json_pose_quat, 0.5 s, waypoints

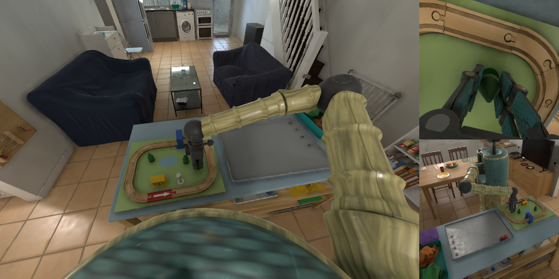R 519 102 53, 1 1 -100, -97 -25 -1, 28. Base. Camera 130 7 660, 68 6 -74, 9 -100 0
{"arm": {"position": [0.519, 0.102, 0.053], "rotation": [0.009, -0.789, 0.614, 0.000], "gripper": 0.028}, "base": [0.000, 0.000, 0.000]}

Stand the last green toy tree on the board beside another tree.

{"arm": {"position": [0.519, 0.102, 0.042], "rotation": [0.010, -0.789, 0.614, 0.000], "gripper": 0.001}, "base": [0.000, 0.000, -0.001]}
